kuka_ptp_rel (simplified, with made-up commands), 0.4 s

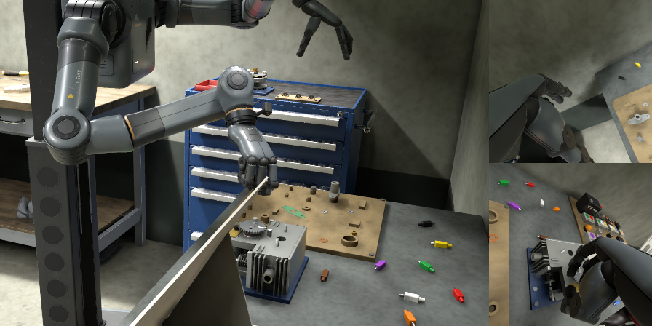R joints -1 44 -9 121 8 -103 70, 466 -416 124, -11 -5 -99, 59 -81 -3, 4, tips 17 32 108, 25 61 109, 6 44 75, -13 40 67. L joints 80 39 -57 104 55 -95 73, 606 -12 364, 0 0 -100, -100 0 0, 96, tips 17 13 122, 29 -106 123, 6 -107 125, -18 -107 121. Torso joints 746. Base. Camera 523 -1417 522, -7 95 -32, 99 9 4

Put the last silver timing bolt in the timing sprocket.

R: PTP_REL {A1 1.16, A2 -1.43, A3 -12.37, A4 6.70, A5 -5.28, A6 -0.49, A7 0.20}
R: GRIP(4.0)
L: PTP_REL {A1 0.01, A2 0.04, A3 0.05, A4 0.05, A5 0.04, A6 -0.04, A7 0.00}
